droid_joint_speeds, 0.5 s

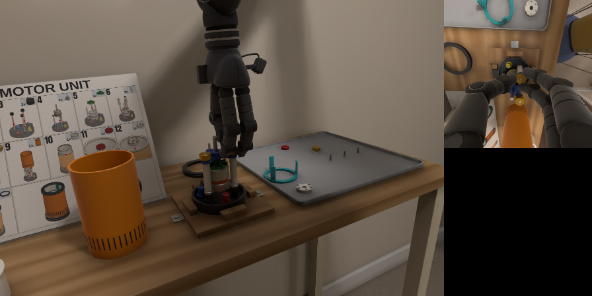R joints 93 27 -116 126 -69 -12 29, 531 -71 130, -1 0 -100, -92 39 1, 5, tips 0 -13 176, 15 18 178, -15 11 176. Torso joints 895. Base. Camera 163 308 307, 68 -66 -32, -71 -70 -7

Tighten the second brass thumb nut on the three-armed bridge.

[-0.03, 0.01, 0.02, 0.00, -0.01, -0.02, 0.51, 1.00, 0.000, 0.012, -0.009, 0.000, -0.009, -0.006, 0.000, -0.011, -0.005, 0.004, 0.000, 0.000, 0.000]
